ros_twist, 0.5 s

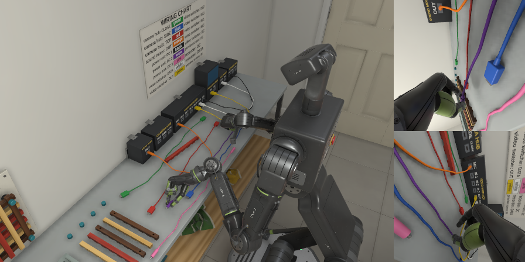R 408 -224 881, 0 -61 -79, 100 1 -1, 9, tips 15 30 124, 15 64 125, 6 43 74, -10 40 66, -21 39 59. L 405 327 890, 1 82 -57, -100 1 0, 1, tips 14 -35 125, 17 -56 127, 7 -44 63, -10 -41 57, -22 -41 52. Base. Camera -124 988 1911, 41 -67 -62, -86 -51 -1

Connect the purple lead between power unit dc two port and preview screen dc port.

right_twist: {linear: {x: 0.000, y: 0.001, z: 0.000}, angular: {x: 0.00, y: 0.00, z: 0.00}}
right_gripper: {position: 0.009}
right_thumb: {thumb_x: 0.000, thumb_y: 0.000, thumb_z: 0.000}
right_index: {index_x: 0.000, index_y: 0.000, index_z: 0.000}
right_middle: {middle_x: 0.000, middle_y: 0.000, middle_z: 0.000}
right_ring: {ring_x: 0.000, ring_y: 0.000, ring_z: 0.000}
right_little: {little_x: 0.000, little_y: 0.000, little_z: 0.000}
left_twist: {linear: {x: 0.003, y: 0.120, z: 0.028}, angular: {x: 0.00, y: 0.00, z: 0.00}}
left_gripper: {position: 0.000}
left_thumb: {thumb_x: 0.002, thumb_y: -0.001, thumb_z: -0.002}
left_index: {index_x: 0.000, index_y: 0.000, index_z: 0.000}
left_middle: {middle_x: 0.000, middle_y: 0.000, middle_z: 0.000}
left_ring: {ring_x: 0.000, ring_y: 0.000, ring_z: 0.000}
left_little: {little_x: 0.000, little_y: 0.000, little_z: 0.000}
cmd_vel: {linear: {x: 0.000, y: 0.000}, angular: {z: 0.000}}
